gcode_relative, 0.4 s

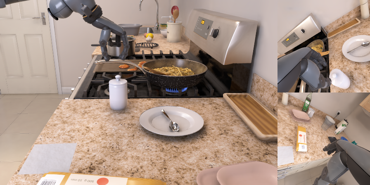R 627 -23 1153, 0 0 -100, 100 0 0, 96, tips 17 -13 122, 29 106 123, 6 107 125, -18 107 121. L 561 458 1105, 1 0 -100, -38 -93 -1, 36, tips 17 -20 124, 26 -73 125, 6 -73 125, -13 -40 67. Camera 1201 -97 1302, -64 67 -36, 72 69 0

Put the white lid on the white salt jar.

T2 G91 G1 X-22.7 Y-17.8 Z72.4 A0.0 B0.0 C0.0 S35.9
